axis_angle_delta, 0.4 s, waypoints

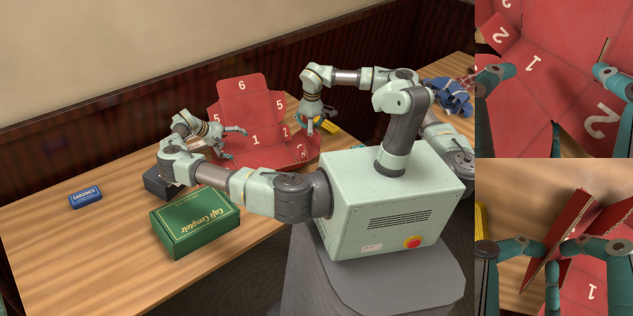R 560 -24 884, 1 -6 -100, -20 98 -6, 20, tips 0 -20 132, 17 6 131, -15 6 131. L 605 260 834, 20 -75 -63, -71 34 -62, 106, tips 0 61 147, 51 -30 147, -54 -32 146. Base. Camera -541 458 1796, 73 -14 -67, -18 -98 0

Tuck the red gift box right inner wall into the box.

right position: 0.0 0.0 3.0; rotation: 0.93 0.19 0.32 4.2; gripper: 8.4; thumb: 0.0 -3.1 1.5; index: 2.6 1.8 1.5; middle: -2.9 1.9 1.5
left position: 0.0 0.0 -0.1; rotation: 0.36 -0.92 -0.17 0.1; gripper: 10.7; thumb: 0.0 0.3 -0.1; index: 0.1 -0.1 0.0; middle: 0.2 0.1 0.0
base: 0.0 0.0 0.0
